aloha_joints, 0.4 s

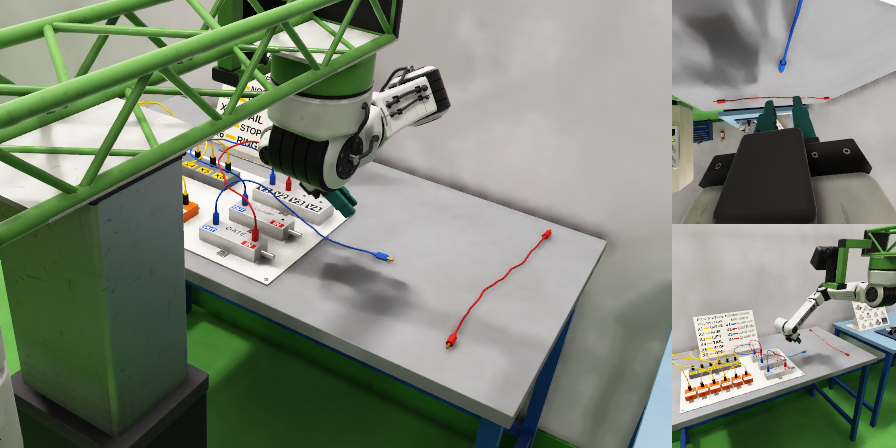R joints 4 87 -123 108 71 -105 -5, 770 160 977, 29 -65 -71, 91 40 0, 26. Torso joints 546. Base. Camera -507 -481 1813, 75 39 -53, 51 -86 8
[0.073, 1.512, -2.147, 1.882, 1.243, -1.832, -0.080, 0.27, 0.546, 0.000, 0.000, 0.000]

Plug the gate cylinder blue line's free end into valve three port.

[0.113, 1.443, -2.166, 1.707, 1.273, -1.782, -0.062, 0.27, 0.549, 0.000, 0.000, 0.000]
